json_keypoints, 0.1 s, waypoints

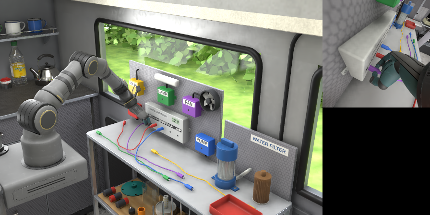R 595 139 54, 44 18 -88, -2 -98 -21, 2, tips 13 29 90, 15 48 92, 5 38 53. Base. Camera -295 -1134 747, 57 74 -37, 79 -61 -1
{"arm": {"points": [542.1, 117.6, 159.4, 595.1, 149.6, 56.1, 594.7, 128.5, 51.6], "thumb": [13.3, 28.8, 89.7], "index": [15.3, 48.4, 91.7], "middle": [5.4, 37.6, 52.6]}, "base": [0.0, 0.0, 0.000]}

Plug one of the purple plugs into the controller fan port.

{"arm": {"points": [551.2, 118.3, 161.3, 604.7, 150.3, 58.3, 604.5, 130.8, 54.1], "thumb": [18.9, 51.6, 74.7], "index": [20.8, 26.1, 74.5]}, "base": [0.2, 0.1, 0.000]}
